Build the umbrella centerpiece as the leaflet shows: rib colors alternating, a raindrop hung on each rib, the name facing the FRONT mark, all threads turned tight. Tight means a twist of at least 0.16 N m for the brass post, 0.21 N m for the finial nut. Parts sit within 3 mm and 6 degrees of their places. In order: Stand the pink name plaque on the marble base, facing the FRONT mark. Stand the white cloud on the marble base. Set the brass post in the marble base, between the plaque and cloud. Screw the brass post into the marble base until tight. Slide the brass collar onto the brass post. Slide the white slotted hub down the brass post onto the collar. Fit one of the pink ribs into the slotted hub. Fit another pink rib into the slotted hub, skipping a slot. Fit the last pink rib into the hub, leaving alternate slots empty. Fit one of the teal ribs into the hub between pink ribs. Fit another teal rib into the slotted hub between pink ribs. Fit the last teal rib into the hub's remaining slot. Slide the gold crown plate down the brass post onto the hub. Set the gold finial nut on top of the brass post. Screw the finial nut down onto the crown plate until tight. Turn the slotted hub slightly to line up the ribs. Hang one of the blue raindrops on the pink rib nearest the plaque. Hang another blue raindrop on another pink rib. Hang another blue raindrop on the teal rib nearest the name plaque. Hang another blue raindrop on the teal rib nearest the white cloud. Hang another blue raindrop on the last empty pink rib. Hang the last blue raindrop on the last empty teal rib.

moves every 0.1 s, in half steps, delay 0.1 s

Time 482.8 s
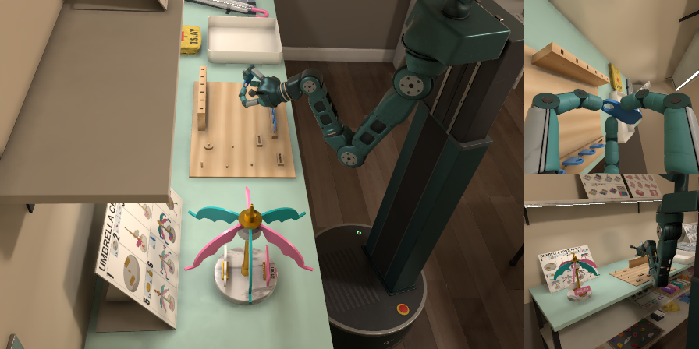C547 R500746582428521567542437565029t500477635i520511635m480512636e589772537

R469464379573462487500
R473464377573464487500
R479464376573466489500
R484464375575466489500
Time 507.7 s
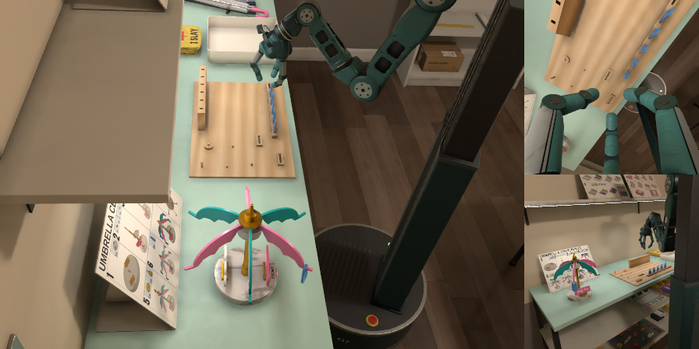C547 R521733578491600500600509503041t500470652i525514653m475514653e591716553

B500500451
B500500461
R499500498 B500500471
B500500483
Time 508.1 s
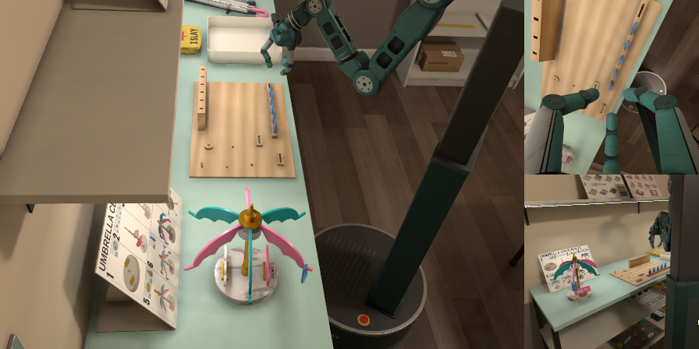C547 R529733594491600501599509489041t500470652i525514653m475514653e594716559

R497500497 B499500493
B492500499
R500498497 B479500501
B465500501
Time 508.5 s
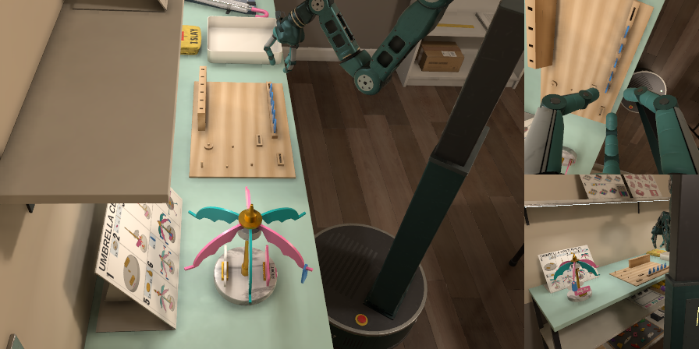C547 R531734597492600501599508485041t500470652i525514653m475514653e596716559

B453500501
B443500501
R507496496 B436500501
B433500501
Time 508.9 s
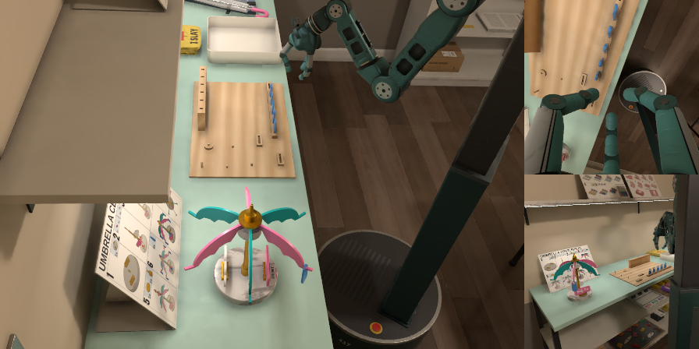C547 R546733587492600501599508486041t500470652i525514653m475514653e611716550

B433500500
B436500500
B442500500
B450500500
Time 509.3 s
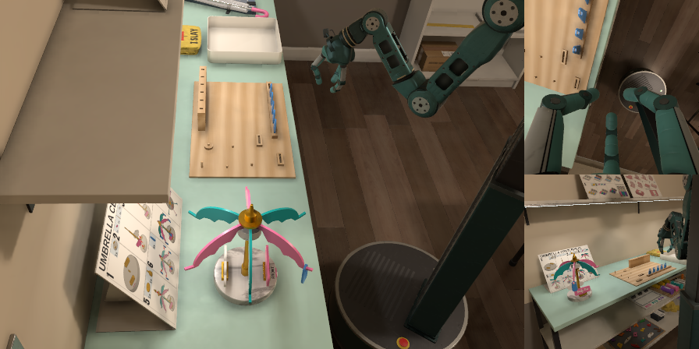C547 R570733572491600502599509486041t500470652i525514653m475514653e634716536

B461500500
B474500500
hold
B499500506
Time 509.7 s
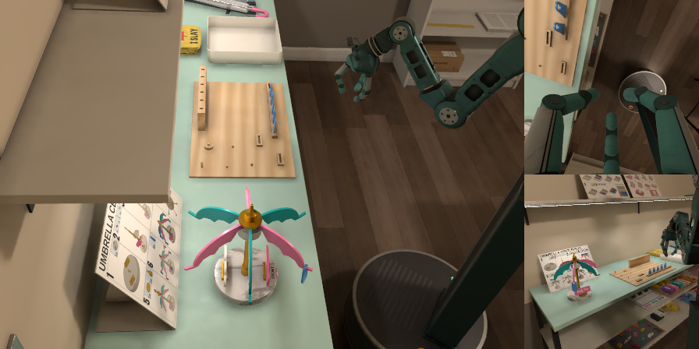C547 R585733563491600502599509486041t500470652i525514653m475514653e648716526

B504500516
B505500529
R500500497 B507500541
B509500552
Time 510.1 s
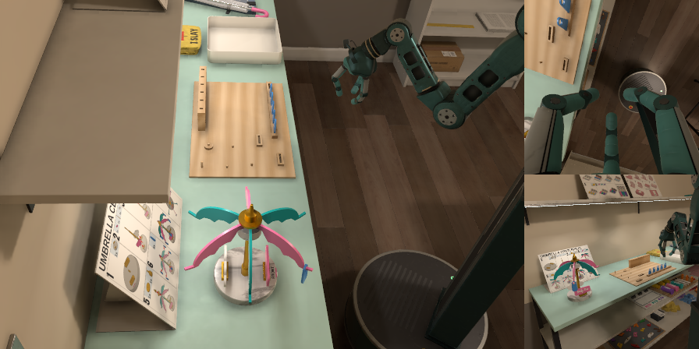C547 R580733560492600501599509490041t500470652i525514653m475514653e646716525

B510501562
R496500498500498500500 B512501570
B513501576
B514501580
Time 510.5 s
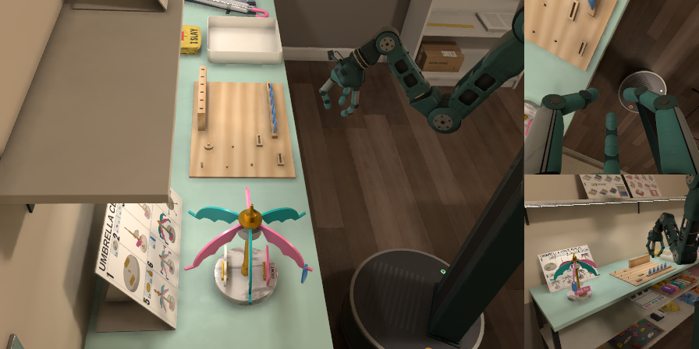C547 R569733543491600500599509507041t500470652i525514653m475514653e639716520

B514501582
B514501583
B513501580
B512501575
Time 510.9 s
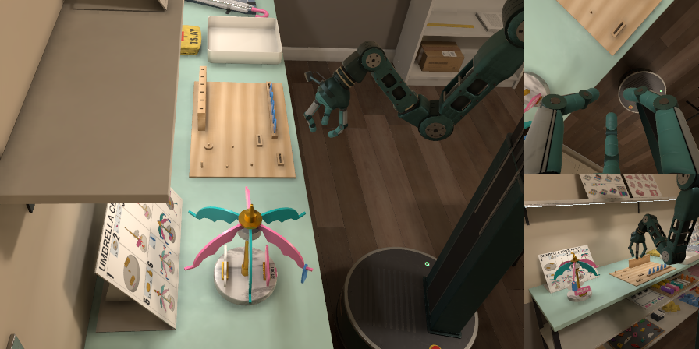C547 R556733517492600498595509530041t500470652i525514653m475514653e630716511

B512501569
B511501562
R500500502 B509501552
B507501540
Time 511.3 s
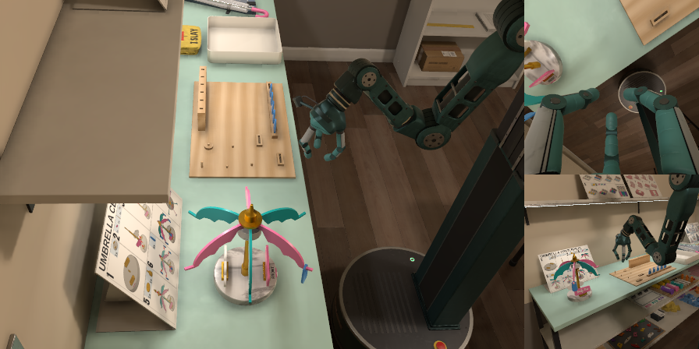C547 R551733493492600496587509548041t500470652i525514653m475514653e625716502

B505500528
B502500515
R500500504500502500500
hold
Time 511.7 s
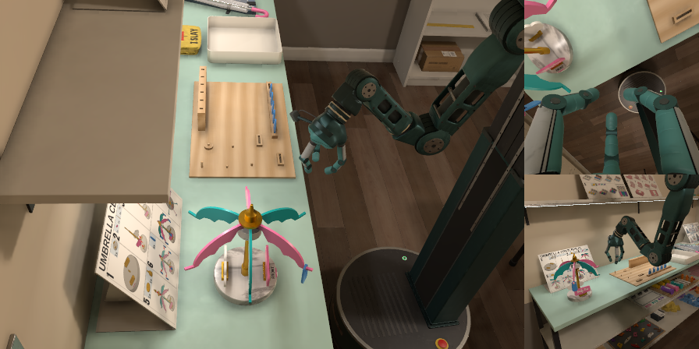C547 R550733482493600496582509556041t500470652i525514653m475514653e623716498

hold
hold
hold
R494492490500498500500
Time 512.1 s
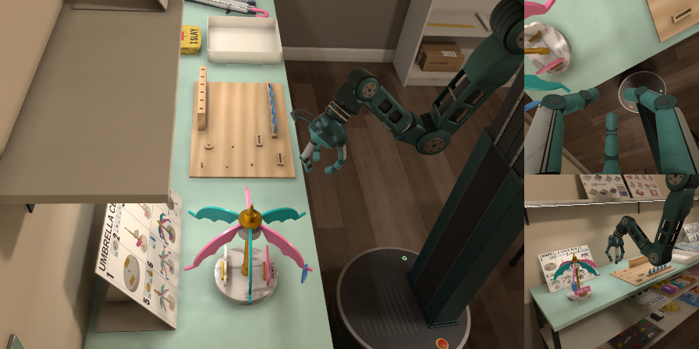C547 R551733483493600496583509555041t500470652i525514653m475514653e623716498

R489480476500494500500
R479458454500488500500
R471442431500482500500
R468430413500480500500
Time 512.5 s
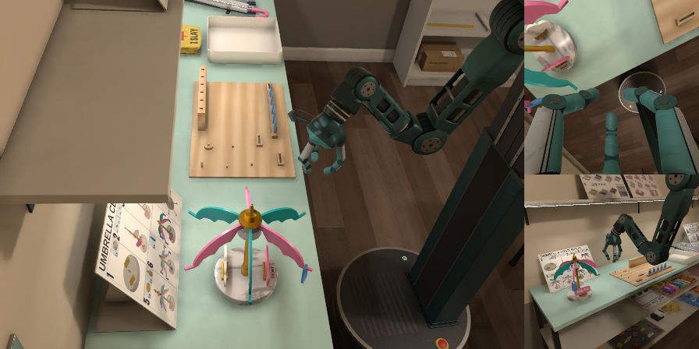C547 R548729478493600495581509559041t500470652i525514653m475514653e618714496

R468424401500478500500
R472422395500478500500
R478420396498478500500
R486422394498478500500
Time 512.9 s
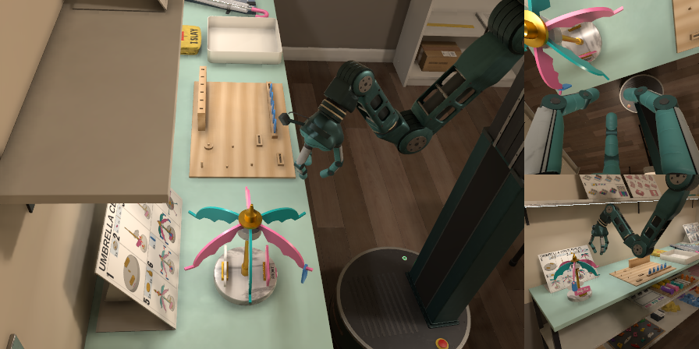C547 R542714459494600495571508570041t500470652i525514653m475514653e603705487

R490422394498478500500
R494424392500478500500
R498426392500478500500
R504432398498480500500
